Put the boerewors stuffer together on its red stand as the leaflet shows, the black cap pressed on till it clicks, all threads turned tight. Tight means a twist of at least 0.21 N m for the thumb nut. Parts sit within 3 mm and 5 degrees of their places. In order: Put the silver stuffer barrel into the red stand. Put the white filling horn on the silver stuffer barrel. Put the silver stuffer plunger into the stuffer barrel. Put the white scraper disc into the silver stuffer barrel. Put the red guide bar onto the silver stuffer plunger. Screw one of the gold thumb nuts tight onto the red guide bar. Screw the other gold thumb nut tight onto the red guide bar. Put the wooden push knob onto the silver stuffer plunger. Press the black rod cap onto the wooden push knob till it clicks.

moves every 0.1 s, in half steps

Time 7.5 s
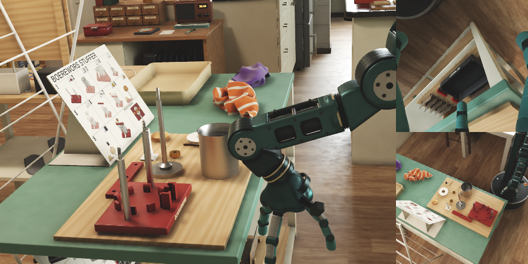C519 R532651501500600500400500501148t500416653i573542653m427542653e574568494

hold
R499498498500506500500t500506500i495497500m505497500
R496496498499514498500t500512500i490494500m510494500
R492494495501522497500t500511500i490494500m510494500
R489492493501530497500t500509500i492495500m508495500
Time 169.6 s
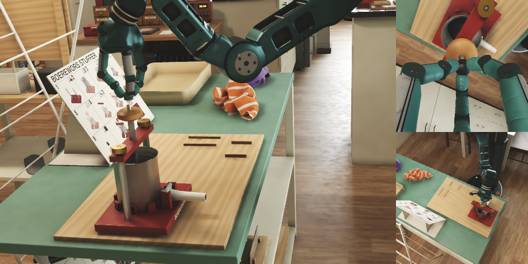C519 R455581551500600500598500482013t500486650i514508651m487507651e516571563

hold
Rt500527482m537480467
hold
hold
R497504499
R497508499501500502500
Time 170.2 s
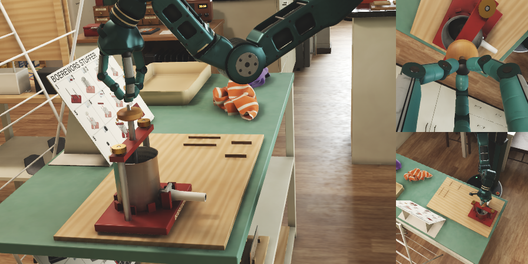C519 R455583551500600500598500482013t500486650i514508651m487507651e516571563

R497510499m537480467
R499510498m537480467
R500512500m537480467
R501512502m537480467
R501512502m537480467
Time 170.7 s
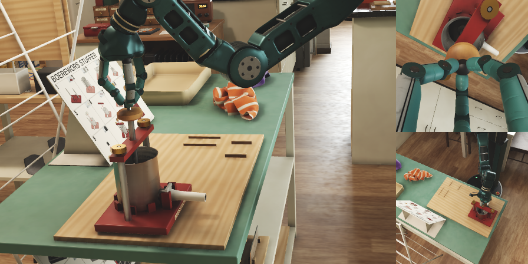C519 R454586551499600500598501482013t500486650i514508651m487507651e517574563

R500510500t500527483m537480467
R500510500m537480467
R500512500m537480467
R500516500m537480467
R500520500m537480467
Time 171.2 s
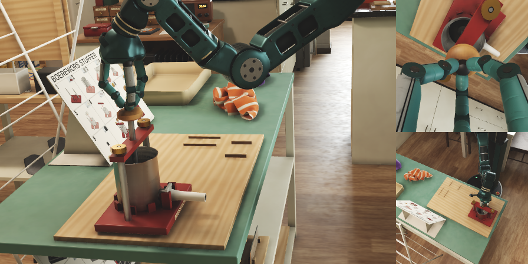C519 R454587551498600500598502482013t500486650i514508651m487507651e518575564

R500520500m537480467
Rm537481468
Rm537481468
Rm537481468
Rm537481468
R499516498m537481468
R499510498m537481468
R500504500m537481468
R498496501m537481468
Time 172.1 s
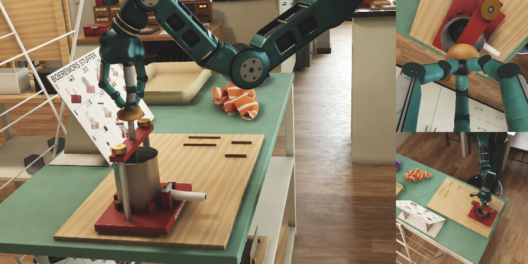C519 R454587551499600500598501482013t500486650i514508651m488507651e518575563

R500490500m537481468
R500484500m537481468
R500482500m537481468
Rm537481468
Rm537481468
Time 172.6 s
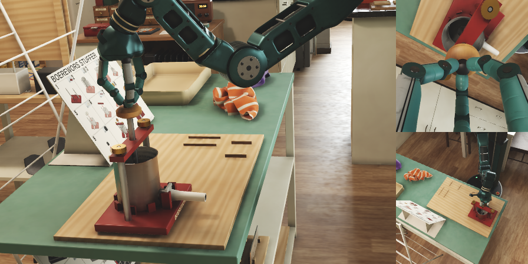C519 R454585551499600500598501482013t500486651i514508651m488507651e517573563

Rm537481468
Rm537481468
R503498501m537481468
R503502501m537481468
R501504502m537481468
R500504500m537481468
